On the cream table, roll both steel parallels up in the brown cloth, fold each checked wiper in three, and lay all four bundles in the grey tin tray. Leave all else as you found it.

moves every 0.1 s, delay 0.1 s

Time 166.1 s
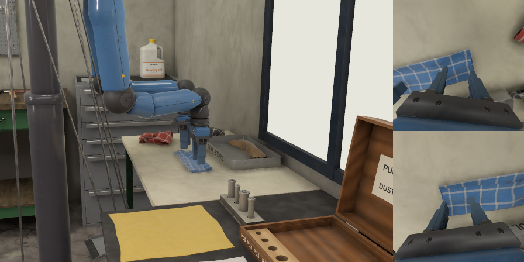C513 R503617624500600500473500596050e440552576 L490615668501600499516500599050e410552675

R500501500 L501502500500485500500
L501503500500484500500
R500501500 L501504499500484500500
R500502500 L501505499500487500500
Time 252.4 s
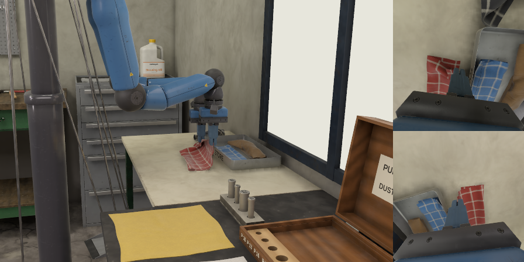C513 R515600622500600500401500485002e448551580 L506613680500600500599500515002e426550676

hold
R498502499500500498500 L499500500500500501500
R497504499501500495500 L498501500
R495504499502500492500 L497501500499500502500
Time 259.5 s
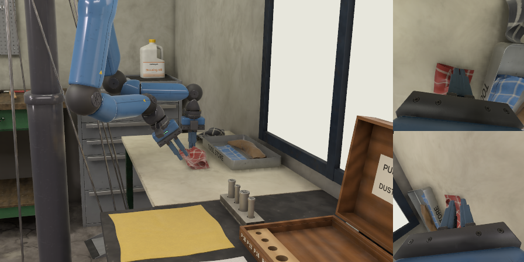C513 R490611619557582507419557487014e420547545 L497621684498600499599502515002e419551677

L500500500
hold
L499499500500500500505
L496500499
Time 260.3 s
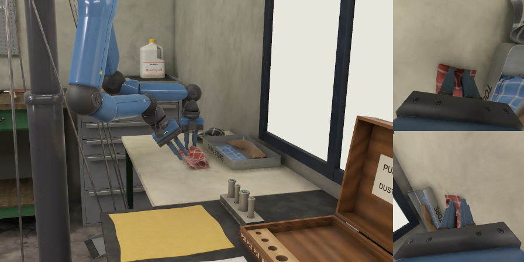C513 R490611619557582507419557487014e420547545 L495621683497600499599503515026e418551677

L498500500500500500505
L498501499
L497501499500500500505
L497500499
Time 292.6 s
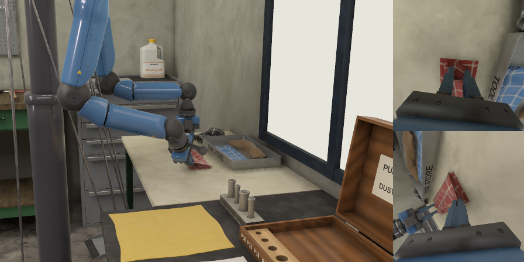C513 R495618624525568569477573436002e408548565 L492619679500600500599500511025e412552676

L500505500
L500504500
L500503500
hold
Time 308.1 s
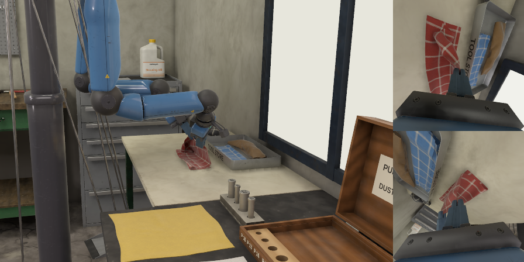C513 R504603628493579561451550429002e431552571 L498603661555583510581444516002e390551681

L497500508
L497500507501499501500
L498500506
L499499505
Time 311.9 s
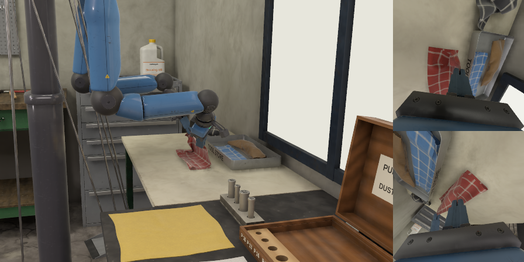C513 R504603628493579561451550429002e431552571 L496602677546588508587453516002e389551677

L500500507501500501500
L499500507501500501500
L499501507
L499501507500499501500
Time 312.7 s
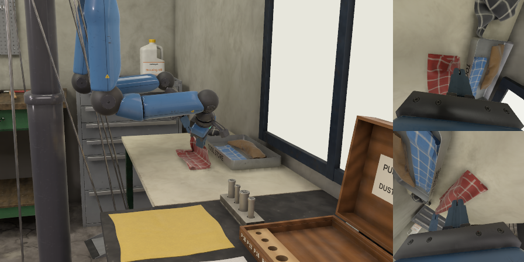C513 R504603628493579561451550429002e431552571 L495602682544590508588456516002e390551675

L499500507500499501500
L499501507500499501500
L500501506
L500500504501500501500
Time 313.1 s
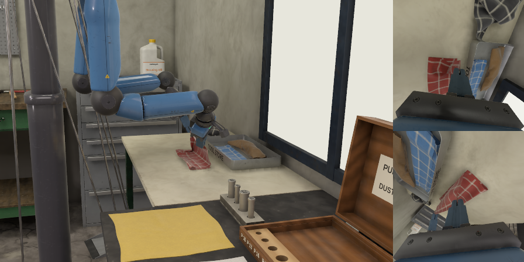C513 R504603628493579561451550429002e431552571 L495603685542590507589457516002e390551675

hold
hold
L499500502501499500490
hold
hold
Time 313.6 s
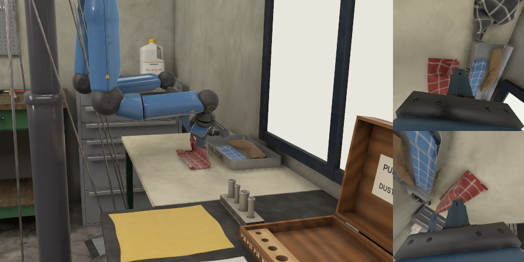C513 R504603628493579561451550429002e431552571 L495603685542591508589458516002e391551674

hold
hold
hold
L501500501
hold
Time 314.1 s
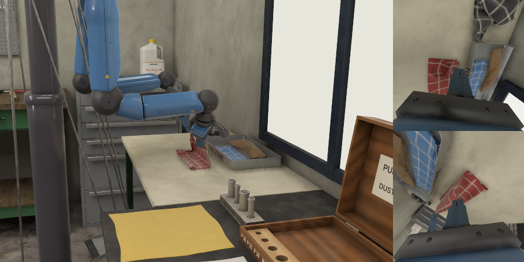C513 R504603628493579561451550429002e431552571 L495603685542591508589458516002e391551674

L501500500
L501500499500499500500
L501500499
hold
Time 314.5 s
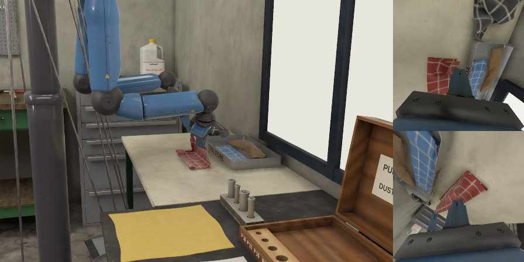C513 R504603628493579560451550429002e431552571 L496603684542591508589458516002e391551675

hold
R503497499499500502500 L502498500500500502500
R505493500499500504500 L503496500499500505500
R507491500499500505500 L505496501499500507500
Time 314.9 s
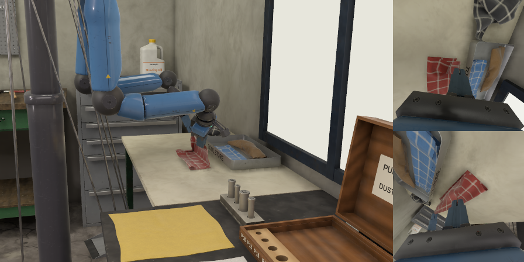C513 R505602628492580560450549428002e432552571 L496602684541591508590459517002e392551675

R509490500498500505500 L507495501499500508500
R510490500498500505500 L508494500498500509500
R510491500498500506500 L507495500498500510500
R510495500498500505500 L507498501498500510500
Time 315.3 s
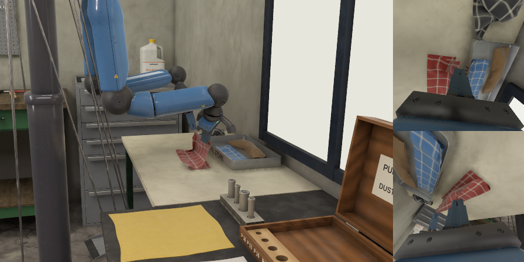C513 R508598628486580559447544428002e439552573 L499600684530595506594470517002e402552675

R510498500498500504500 L508501501498500510500
R509503500498500504500 L509505501498500510500
R509506500 L508509500498500509500
R504509499500500499500 L503510500499500503500
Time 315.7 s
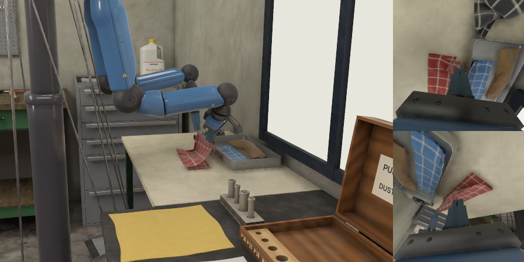C513 R513598628480580557443538427002e447551575 L503601684513599503598487518002e415552676

R497510498501500495500 L498509500501500495500
R492511497502500492500 L492509498503500490500
R490510496503500491500 L490508497503500489500
R490510496503500491500 L490508497503500489500
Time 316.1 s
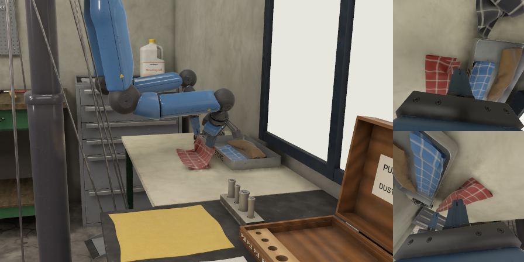C513 R512603628486580559447544428002e444552574 L502606684520598504596479517002e412552676

R491510497502500491500 L491508498503500489500
R492510497502500491500 L492508498502500488500
R491509497502500492500 L491507497502500488500
R490508496503501492500 L490506497503500488500
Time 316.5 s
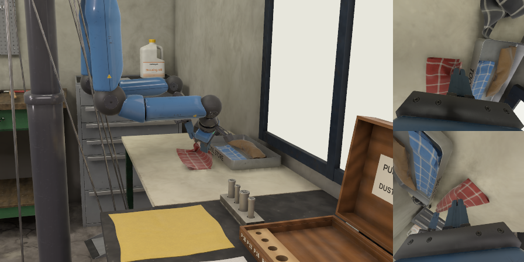C513 R508607626497579561454553429002e433552571 L498609682536593506591463517002e398552675

R490508496503500491500 L490505497503500488500
R490508497502500491500 L489505497503500488500
R490508497502500492500 L489506497503500489500
R490508496503500492500 L490507497503500489500
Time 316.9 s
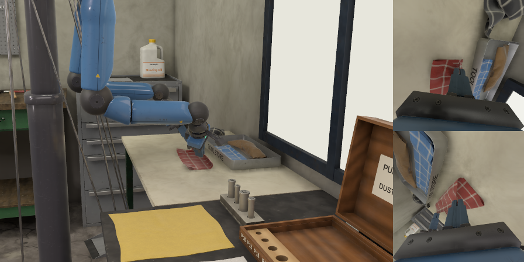C513 R503611625507576564461561431002e424552569 L493612681552585510584447515002e385550675

R490509496503500492500 L490507497502500489500
R490509496502500493500 L490507497502500489500
R491508497502500494500 L490507497502499490500
R492507497502500493500 L491506497502499492500
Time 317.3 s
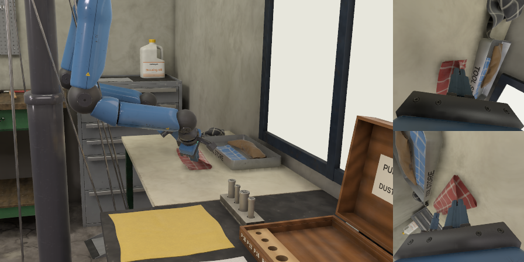C513 R499615624516573567468568434002e415550567 L489616680565575512574434513002e376547677

R492506497502500494500 L493505497502500493500
R493506498501500495500 L494505498501500494500
R495505498501501496500 L496505498501500496500
L498502499
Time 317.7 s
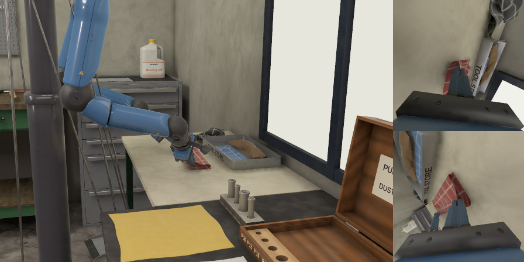C513 R496618623522570568474572435002e410549566 L486618679572568514567427513002e371545680

R500500499500500499500 L499500500500500499500
hold
R500500500
hold
L500500499
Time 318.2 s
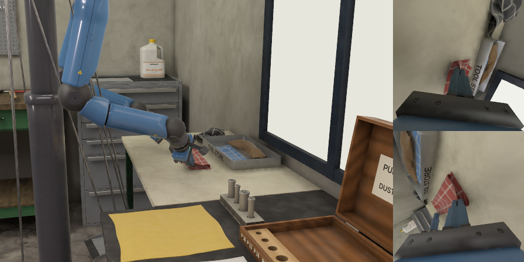C513 R495618623523569568475572435002e409548566 L486618679573567514566426512002e371545680

R500499501500500500511 L500500498500500500511
L501499498
R500498501 L501498499
R500497501 L501497500
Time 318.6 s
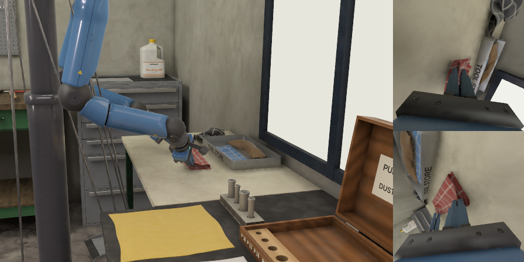C513 R495618623523569568475572435002e409548565 L486618678573567514566426512013e371545681

hold
R499499500 L500498501
hold
L500500500
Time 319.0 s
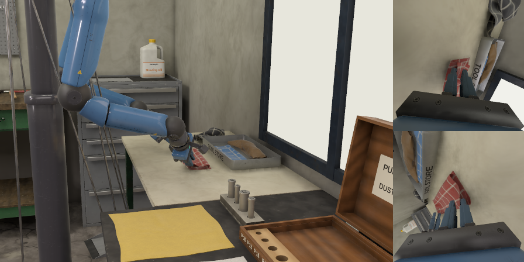C513 R495617623523569568475572435013e409548565 L486617678573567514566426512013e371545681

hold
hold
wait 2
R499498495 L494498499
R497497490 L489497497
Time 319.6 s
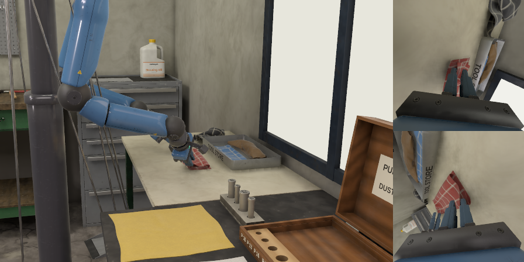C513 R495617623523569568475572435013e409548565 L486617678573567514566426512013e371545681

R496496489 L487496497
R496496489500500500512 L488496497500500500512
R498496493500501501500 L492496498
R500495498500502501500 L498495499498499501500
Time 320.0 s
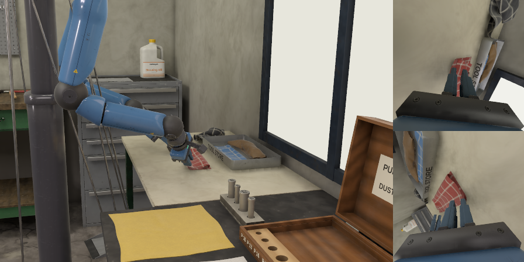C513 R493616619523569568475572435013e406547567 L481616677573567514566426513013e367543683

R501495500499505503500 L500495500496497503500
R501495500498508505500 L501495500495494504500
R501494500497510507500 L501495500493493505500
R500494501497511508500 L501494500492492506500
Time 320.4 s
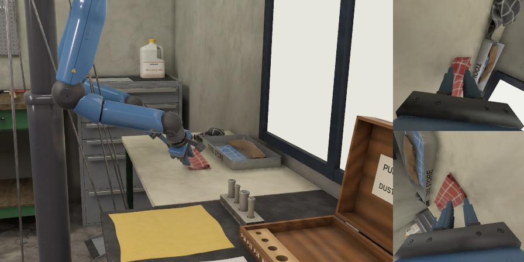C513 R494613618525571566467570437025e404547566 L480614677569571514568429519025e366543684

R500494501497513508500 L500494500491491506500
R501494501496514509500 L501495499490490507500
R501495501496515510500 L501495499491491507500
R501496501497515510500 L501495499491491507500
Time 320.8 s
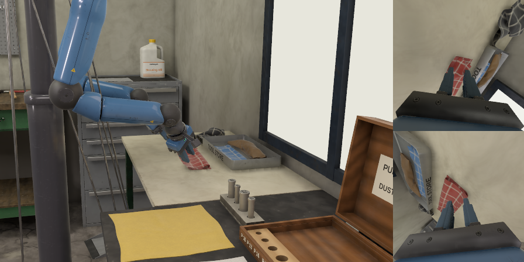C513 R494611619527578557446561442025e404546562 L480611677560579513571440538025e369544681

R500496501497514509500 L501496500491491506500
R500496501497513508523 L501497500492492505523
R500497501498512507500 L501497500495492504500
R500498501499513506500 L501497500496492504500
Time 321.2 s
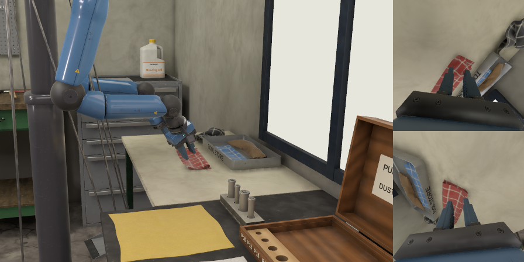C513 R494609619527583548429551452025e406547559 L481610677551585510570452553025e373546679

R501498501500513505500 L501498500497491503500
R501497502501513504500 L502498501497491502500
R501498502500514504500 L502498501497491503500
R501498502500515505500 L501498500497491503500
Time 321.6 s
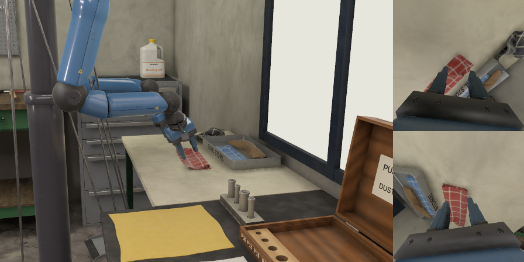C513 R494608620529586542415544470048e408547557 L481609677545589511564460566048e376547679

R502498502500515505500 L502498500497491502500
R502498502500514505500 L502498501496491503500
R502498502501514505500 L502498500496491503500
R502498502501515505500 L502497500497491502500
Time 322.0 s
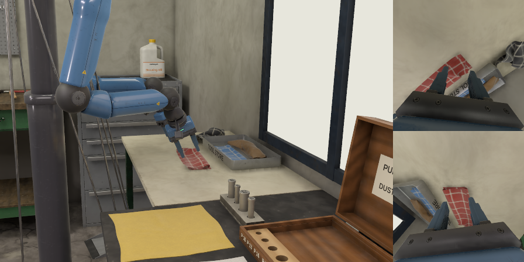C513 R495607620532588535408537490048e410548556 L482608677539591512555466576048e380548678

R502498502500515505500 L502498500497492503500
R501498502500515505500 L502498500497492503500
R502498503500515505500 L502498500497491502500
R502498503500515505500 L502498500497491502500
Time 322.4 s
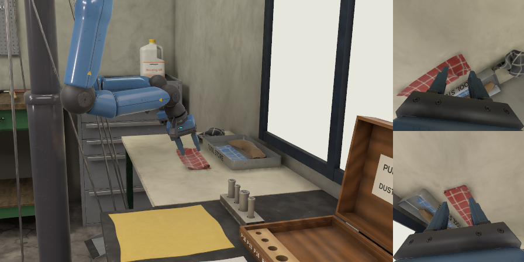C513 R496606621532590528405530512048e414549556 L483607677534593513546472584048e384549678

R501499502500515505500 L503499500497492503500
R501499502500515505500 L503499500496492503500
R502499503500515505500 L502498500496491502500
R502498503500515505500 L502498500497491502500
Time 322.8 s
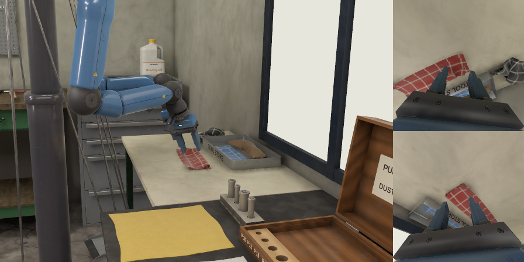C513 R497606622531593521409522534048e418550558 L484606677528595512535478591048e388550677

R501498502500515505500 L502498500497492503500
R501499502500515505500 L502498500497493503500
R502499503500514505500 L503498500498493502500
R502499503500514505500 L503499500498492502500
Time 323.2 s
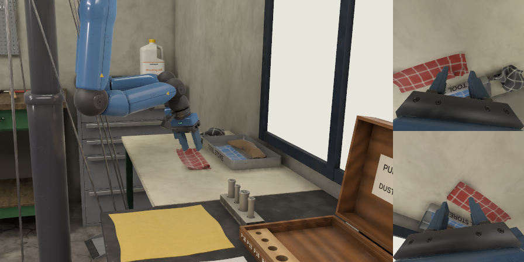C513 R498605623528595514418516555048e422551561 L485605677523597511524484596048e392551677

R501499503500514505500 L502499500497492502500
R501499502500513504500 L502498500497493502500
R501498503500513504500 L502498500497493502500
R501498503500513504500 L502499500497493502500
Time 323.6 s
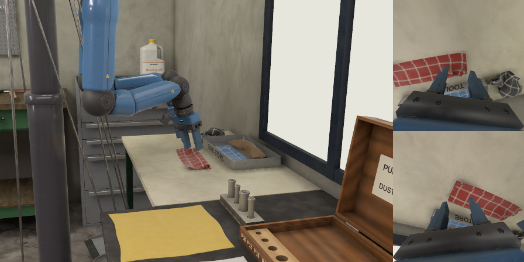C513 R498605625523597509431510572048e426552564 L486605677518598509513488598048e396552676

R501499503501513504500 L503499500498494502500
R501499502500512504500 L502499500498494502500
R501499502500511504500 L502499500498494502500
R501499503500511504500 L502499500498494502500
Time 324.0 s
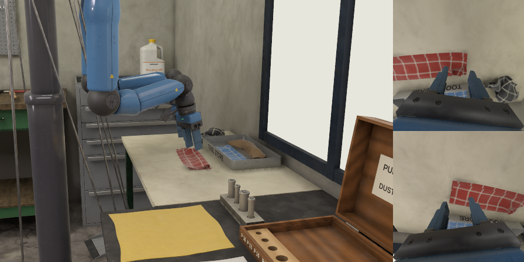C513 R499604626519598505446506584048e430552568 L487605677514599507503492600048e399552676

R501499502500511504500 L502499499498494502500
R501498502500510503500 L502499499498495501500
R501499502500509503500 L501499500498495501500
R501499502500509503500 L501499500498495502500
